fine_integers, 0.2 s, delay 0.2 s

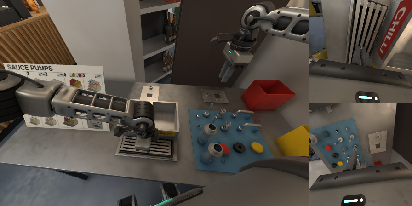R 409 -420 980, 0 0 -100, 92 -38 0, 22. L 298 -44 802, 1 1 -100, 92 -39 0, 5. Base. Head -17 49. Camera 114 -23 1267, 63 -19 -75, -29 -96 0
40924,-41992,97961,26121,17452,-54,2204,29809,-4378,80249,-26104,-17384,-160,512,0,0,0,-2988,8505

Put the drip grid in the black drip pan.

40954,-41991,97993,26123,17452,-58,2204,29714,-4578,80004,-26146,-17424,20,0,0,-4,0,-2996,8504
